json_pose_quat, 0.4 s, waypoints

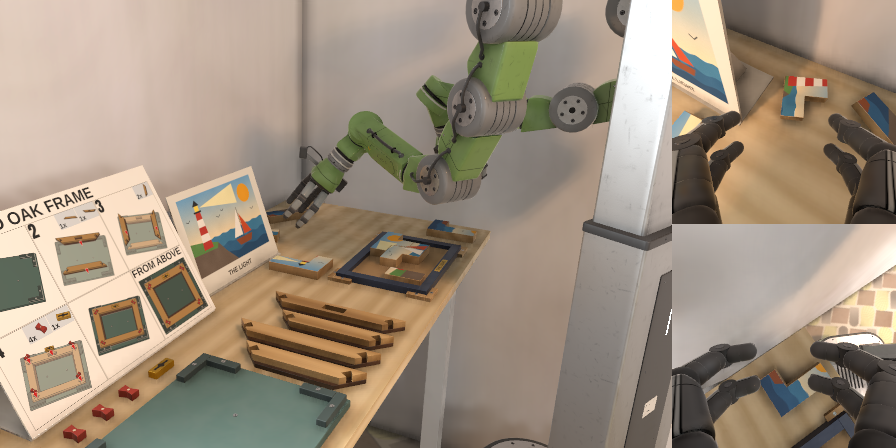R 429 -146 133, -5 -46 -88, -100 10 0, 48, tips 18 -32 131, 18 32 131, -18 31 131, -18 -32 130. L 601 258 81, 38 51 -77, 79 -61 -1, 91, tips 18 54 147, 18 -53 147, -18 -53 147, -18 54 147. Base. Camera -581 1079 570, 73 -59 -34, -62 -79 2
{"right": {"position": [0.429, -0.146, 0.133], "rotation": [0.178, 0.652, -0.719, 0.161], "gripper": 0.048, "thumb": [0.018, -0.032, 0.131], "index": [0.018, 0.032, 0.131], "middle": [-0.018, 0.031, 0.131], "ring": [-0.018, -0.032, 0.130]}, "left": {"position": [0.601, 0.258, 0.081], "rotation": [0.154, -0.845, -0.414, -0.301], "gripper": 0.091, "thumb": [0.018, 0.054, 0.147], "index": [0.018, -0.053, 0.147], "middle": [-0.018, -0.053, 0.147], "ring": [-0.018, 0.054, 0.147]}, "base": [0.000, 0.000, 0.000]}

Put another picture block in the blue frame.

{"right": {"rotation": [0.179, 0.651, -0.720, 0.161], "middle": [-0.018, 0.032, 0.131]}, "left": {"position": [0.676, 0.304, 0.068], "rotation": [0.169, -0.818, -0.462, -0.297], "thumb": [0.018, 0.053, 0.146]}}
